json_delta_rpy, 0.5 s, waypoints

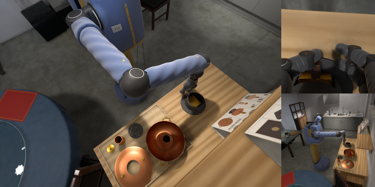R 696 159 32, -1 1 -100, 3 100 1, 24, tips 0 -24 177, 15 23 178, -15 23 178. Base. Camera 869 -348 978, -37 20 -91, 61 79 -8

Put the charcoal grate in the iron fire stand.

{"arm": {"position": {"x": 0.9, "y": -64.0, "z": 40.0}, "grip": 0.15, "thumb": {"thumb_x": 0.0, "thumb_y": -0.5, "thumb_z": -0.1}, "index": {"index_x": 0.0, "index_y": -0.1, "index_z": 0.0}, "middle": {"middle_x": 0.0, "middle_y": 0.0, "middle_z": 0.1}}, "base": {"forward": 0.0, "left": 0.2, "turn_left": 0.0}}
